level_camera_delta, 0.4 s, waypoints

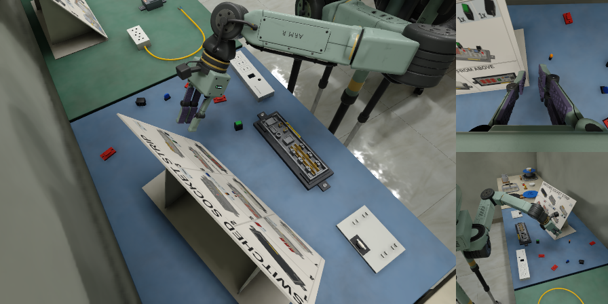R -107 537 408, -43 81 -40, -59 9 80, 24. Base. Camera 632, -2 86 51, 100 2 0

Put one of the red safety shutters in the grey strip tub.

R347520501516484527500 B500500500
